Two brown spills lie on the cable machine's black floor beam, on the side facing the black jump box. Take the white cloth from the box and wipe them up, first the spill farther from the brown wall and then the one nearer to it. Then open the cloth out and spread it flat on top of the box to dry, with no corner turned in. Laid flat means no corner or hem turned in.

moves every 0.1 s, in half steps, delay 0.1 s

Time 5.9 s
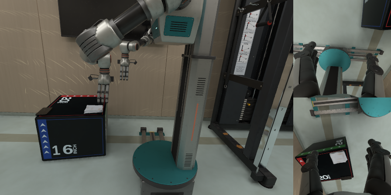C517 R458552557500600500507500400126t500425645i523574647m500574647r477574647e509468622 L439572479500600500493500600126t500576645i523426647m500426647r477426647e452496399

hold
E508499
E527498
E555495
E586493
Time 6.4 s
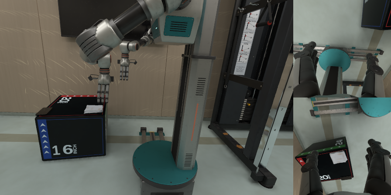C517 R458552557500600500507500400126t500425645i523574647m500574647r477574647e509468622 L439572479500600500493500600126t500576645i523426647m500426647r477426647e452496399

E614490
E636488
E651487
E656487
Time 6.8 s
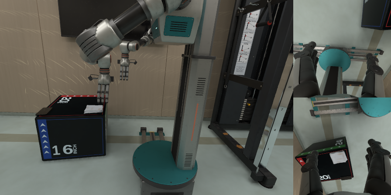C517 R458552557500600500507500400126t500425645i523574647m500574647r477574647e509468622 L439572479500600500493500600126t500576645i523426647m500426647r477426647e452496399

E652487
E640488
E619490
E591492
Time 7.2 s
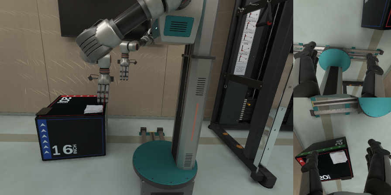C517 R458552557500600500507500400126t500425645i523574647m500574647r477574647e509468622 L439572479500600500493500600126t500576645i523426647m500426647r477426647e452496399

E559495
hold
hold
hold
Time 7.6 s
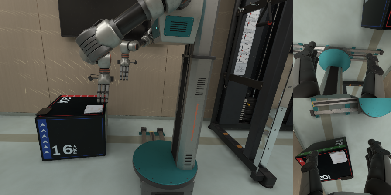C517 R458552557500600500507500400126t500425645i523574647m500574647r477574647e509468622 L439572479500600500493500600126t500576645i523426647m500426647r477426647e452496399

hold
hold
hold
hold
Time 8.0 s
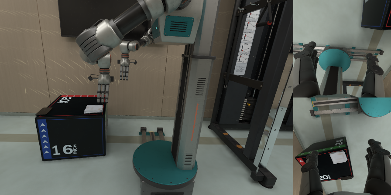C517 R458552557500600500507500400126t500425645i523574647m500574647r477574647e509468622 L439572479500600500493500600126t500576645i523426647m500426647r477426647e452496399

R496500500500500502500
R482498497498502506500
R458494491493504516500e494498500
R431486486490504525500e488496499
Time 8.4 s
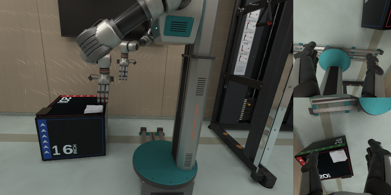C517 R453551556494600498505498400126t500425645i523574647m500574647r477574647e508468622 L439572479500600500493500600126t500576645i523426647m500426647r477426647e452496399

R405476480486504535500e484496499
R383462475481504545500e482496499
R368442470477502553500e480492499
R358422461474498558500e478490501
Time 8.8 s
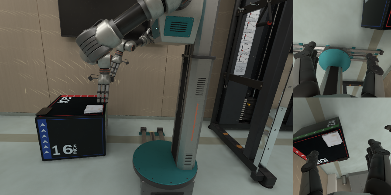C517 R428542550463592485505486401126t500425645i523574647m500574647r477574647e504468621 L439572479500600500493500600126t500576645i523426647m500426647r477426647e452496399

R359400453470490562500e474488498
R369378446468482564500e474486498
R390362439470474564500e474484498
R418356433472464560500e474482498
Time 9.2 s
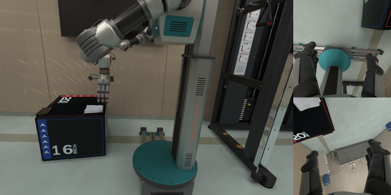C517 R398516538430560461527471408126t500425645i523574647m500574647r477574647e497465620 L439572479500600500493500600126t500576645i523426647m500426647r477426647e452496399

R448362431478454555500e474480498
R478376430485448549500e474478498
R504396434493442542500
R526424444502440530500e476482496
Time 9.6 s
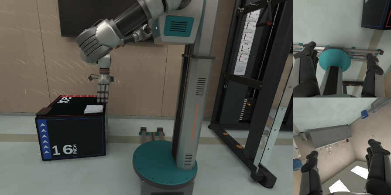C517 R393488522436529429568480430126t500424645i523574647m500574647r477574647e491460620 L439572479500600500493500600126t500576645i523426647m500426647r477426647e452496399

R539452456511442523500
R546482475519446513500
R545498491524452508500
R542512505528458502500
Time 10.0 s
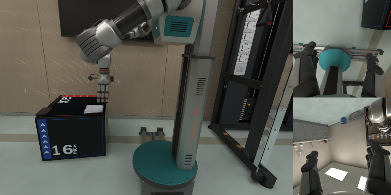C517 R403482515464533413592496461126t500424645i523574647m500574647r477574647e487455620 L439572479500600500493500600126t500576645i523426647m500426647r477426647e452496399

R535522516530466498500
R526524526528474496500
R520522527526480494500
R515518523520486493500
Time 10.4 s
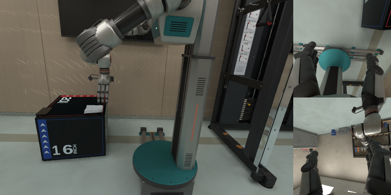C517 R409487520482552416598501480126t500424645i523574647m500574647r477574647e486451620 L439572479500600500493500600126t500576645i523426647m500426647r477426647e452496399

R509512515514490497500
R503506508
hold
hold
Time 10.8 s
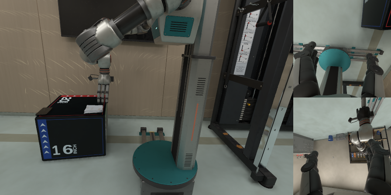C517 R410488522487557419599500484126t500424645i523574647m500574647r477574647e485450619 L439572479500600500493500600126t500576645i523426647m500426647r477426647e452496399

hold
B500498497
B500492487
B500483474
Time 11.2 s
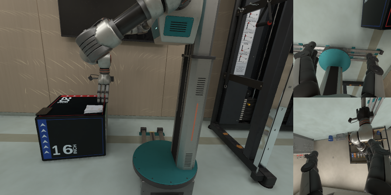C517 R411488525486557419598500483126t500424645i523574647m500574647r477574647e487450622 L439572481500600500495500600126t500576645i523426647m500426647r477426647e451496401

R502502506 B500474461
B501466450
B503460440
B506455434
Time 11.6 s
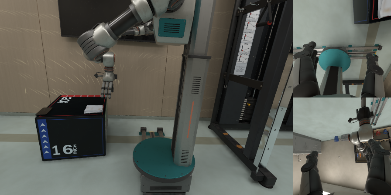C517 R420488559473557422595500468126t500424645i523574647m500574647r477574647e510450642 L441572511500600500510500599126t500576645i523426647m500426647r477426647e441496430

B508452430
B510452428
B513454428
B515457432
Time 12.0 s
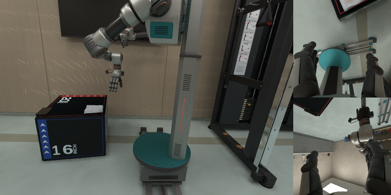C517 R438489605457557430585500448126t500424645i523574647m500574647r477574647e544450667 L448572555500600499532501595126t500576645i523426647m500426647r477426647e429496475

B516462438
B515468447
B513475457
B510483469
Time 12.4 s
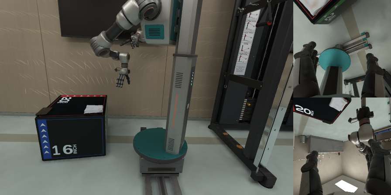C517 R455489637446557438575500434126t500424645i523574647m500574647r477574647e570450680 L456572586500600499547501588126t500576645i523426647m500426647r477426647e425496510

B506491483
hold
hold
hold
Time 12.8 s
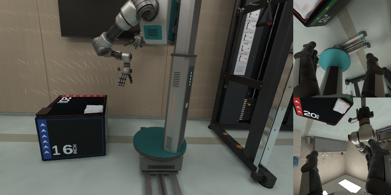C517 R458489642444557440573500432126t500424645i523574647m500574647r477574647e574451681 L458572590500600500550500587126t500576645i523426647m500426647r477426647e424496516

hold
hold
hold
R499502498
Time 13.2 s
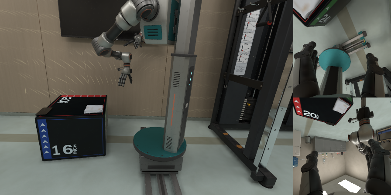C517 R458489642444557440573500432126t500424645i523574647m500574647r477574647e574451681 L458572590500600500550500587126t500576645i523426647m500426647r477426647e424496516

R499506498
R500510500e500510500 L500498500e496506500
R501512502e502516499 Le494510501
R501514502e502518499 Le494510501
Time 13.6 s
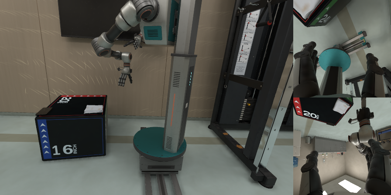C517 R458491642444557440573500432126t500424645i523574647m500574647r477574647e574453681 L458572590500600500550500587126t500576645i523426647m500426647r477426647e423498516

R500518500e500518500 Le494510501
R500522500e500522500 Le494514501
R500524500e500524500 Le494516501
R500526500e500526500 Le492516502
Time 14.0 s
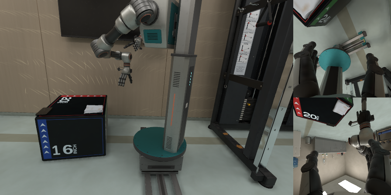C517 R458495642444557440573500432126t500424645i523574647m500574647r477574647e574457681 L458572590500600500550500587126t500576645i523426647m500426647r477426647e422501516

R500530500e500530500 Le492518502
R500532500e500534500 Le492520502
R500534500e500536500 Le490520503
R500536500e500536500 Le490520503
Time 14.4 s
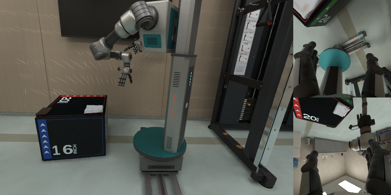C517 R458503642444557440573500432126t500424645i523574647m500574647r477574647e574465681 L458572590500600500550500587126t500576645i523426647m500426647r477426647e420505517

R500538500e500538500 Le490522503
R500540500e500540500 Le491524505
R500540500e500542500 L500498500e491524505
R500542500e500542500 Le491524505
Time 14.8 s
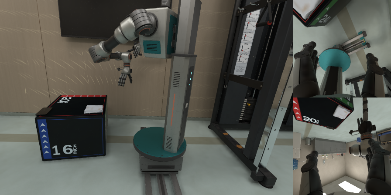C517 R458512642444557440573500432126t500424645i523574647m500574647r477574647e574474681 L458572590500600500550500587126t500576645i523426647m500426647r477426647e418510517

R500544500e500542500 Le491524505
R500544500e500542500 Le492524507
R500544500e500544500 Le492524507
R500544500e500544500 Le492524507
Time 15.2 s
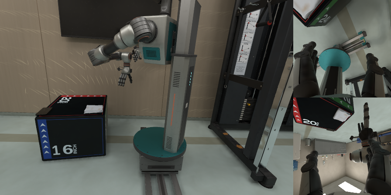C517 R458522642444557440573500432126t500424645i523574647m500574647r477574647e574483681 L458572590500600500550500587126t500576645i523426647m500426647r477426647e416516518

R500546500e500544500 Le494524506
R500544500e500542500 Le495522507
R500544500e500540500 Le495520507
R500542500e500540500 Le495520507
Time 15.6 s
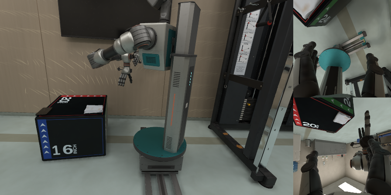C517 R458532642444557440573500432126t500424645i523574647m500574647r477574647e574493681 L458571590500600500550500587126t500576645i523426647m500426647r477426647e414521520

R500542500e500540500 Le495520507
R500540500e500540500 Le495522507
R500538500e500540500 L500502500e495522507
R500538500e500540500 Le495522507
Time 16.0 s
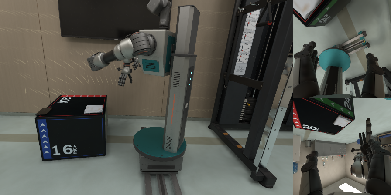C517 R458541642444557440573500432126t500424645i523574647m500574647r477574647e574502681 L458572590500600500550500587126t500576645i523426647m500426647r477426647e413525521

R500536500e500540500 Le497522506
R500534500e500538500 Le497520506
R500532500e500536500 Le497518506
R500528500e500532500 Le497516506
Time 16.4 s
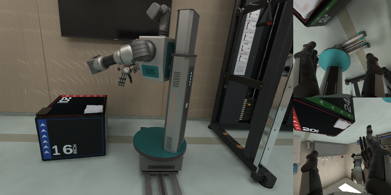C517 R458549642444557440573500432126t500424645i523574647m500574647r477574647e574511681 L458572590500600500550500587126t500576645i523426647m500426647r477426647e412530523

R500526500e500526500 Le499514505
R500522500e500522500 Le500512504
R500520500e500520500 L500502500e499510503
R500518500e500516500 Le499508503
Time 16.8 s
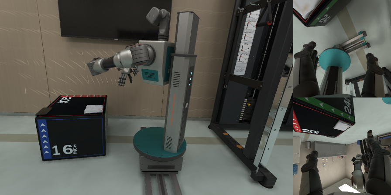C517 R458554642444557440573500432126t500424645i523574647m500574647r477574647e574516681 L458572590500600500550500587126t500576645i523426647m500426647r477426647e412533524

R500514500e500514500 Le499508503
R500510500e500512500
R500508500 L500502500
hold
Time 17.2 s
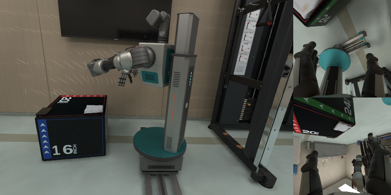C517 R458556642444557440573500432126t500424645i523574647m500574647r477574647e574518681 L458572590500600500550500587126t500576645i523426647m500426647r477426647e412534524

hold
L493502500500498500500t500499500i500501500m500501500r500501500
L458512492497488499500t500494500i500506500m500506500r500506500e476474475
L421522483496478500500t500488500i500512500m500512500r500512500e460456451
